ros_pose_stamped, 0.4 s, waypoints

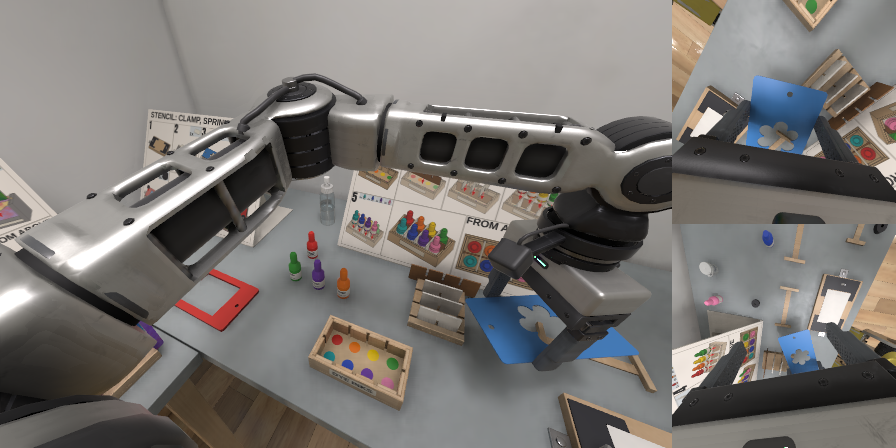R 494 -240 266, 0 0 -100, -89 -46 0, 110. L 385 -75 118, 0 0 -100, 84 54 0, 88. Base. Head 29 35. Camera 117 42 397, 72 39 -58, 48 -88 0
right_pose: {position: {x: 0.4935, y: -0.2398, z: 0.2661}, orientation: {x: -0.855, y: 0.519, z: -0.001, w: 0.000}}
right_gripper: {position: 0.1100}
left_pose: {position: {x: 0.3853, y: -0.0746, z: 0.1180}, orientation: {x: -0.477, y: -0.879, z: 0.000, w: 0.003}}
left_gripper: {position: 0.0882}
base: {forward: 0.0000, left: 0.0000, turn_left: 0.000}
head: {pan: 0.500, tilt: 0.618}

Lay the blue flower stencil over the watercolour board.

right_pose: {position: {x: 0.4935, y: -0.2397, z: 0.2657}, orientation: {x: -0.855, y: 0.519, z: -0.001, w: 0.000}}
left_pose: {position: {x: 0.3864, y: -0.0985, z: 0.1129}, orientation: {x: -0.543, y: -0.840, z: 0.002, w: 0.000}}
left_gripper: {position: 0.0782}
